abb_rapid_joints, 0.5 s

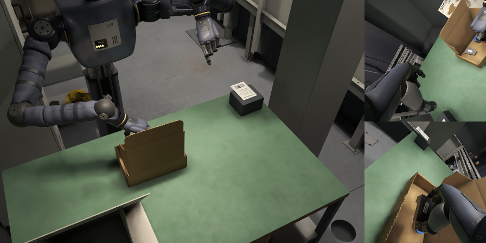R joints 56 36 -66 105 70 -61 -19, 496 -40 119, 10 -2 -99, 21 98 0, 43, tips 12 8 124, 12 87 124, 6 45 63, -10 43 56, -22 42 51. L joints 84 70 -50 127 80 -93 27, 449 286 382, 8 20 -98, -93 37 0, 45, tips 15 -5 125, 15 -88 125, 6 -43 74, -10 -40 66, -21 -39 60. Torso joints 804. Base. Camera 1371 -330 1150, -61 34 -71, 49 87 0
T_ROB_R: MoveAbsJ [56.2,35.9,-66.4,105.2,70.1,-61.4,-19.1], vmax, fine, tool0;
T_ROB_R: g_MoveTo 42.7;
T_ROB_R: Set_thumb [12.2,8.2,124.4];
T_ROB_R: Set_index [12.3,87.1,124.3];
T_ROB_R: Set_middle [6.1,44.7,62.6];
T_ROB_R: Set_ring [-10.1,43.1,55.8];
T_ROB_R: Set_little [-22.1,41.6,50.7];
T_ROB_L: MoveAbsJ [84.2,70.0,-50.3,127.2,79.7,-93.3,27.3], vmax, fine, tool0;
T_ROB_L: g_MoveTo 45.4;
T_ROB_L: Set_thumb [14.9,-5.3,124.6];
T_ROB_L: Set_index [15.2,-88.0,125.3];
T_ROB_L: Set_middle [6.4,-43.3,74.2];
T_ROB_L: Set_ring [-9.8,-39.8,66.1];
T_ROB_L: Set_little [-21.5,-39.2,59.7];
Set_torso [804.1];
Set_base [0.0,0.0,0.0];

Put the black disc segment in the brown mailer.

T_ROB_R: MoveAbsJ [52.3,35.5,-68.0,102.7,67.3,-57.3,-21.5], vmax, fine, tool0;
T_ROB_R: g_MoveTo 28.0;
T_ROB_R: Set_thumb [15.8,54.0,112.5];
T_ROB_R: Set_index [21.4,34.6,108.2];
T_ROB_R: Set_middle [6.1,44.9,63.3];
T_ROB_R: Set_ring [-10.2,43.3,55.7];
T_ROB_R: Set_little [-21.7,41.6,50.6];
T_ROB_L: MoveAbsJ [84.3,70.0,-50.3,127.3,79.7,-93.3,27.3], vmax, fine, tool0;
T_ROB_L: g_MoveTo 45.0;
T_ROB_L: Set_thumb [14.8,-5.1,124.6];
T_ROB_L: Set_index [15.3,-87.7,125.2];
T_ROB_L: Set_middle [6.4,-43.5,74.2];
T_ROB_L: Set_ring [-9.8,-39.9,66.1];
T_ROB_L: Set_little [-21.1,-39.3,59.8];
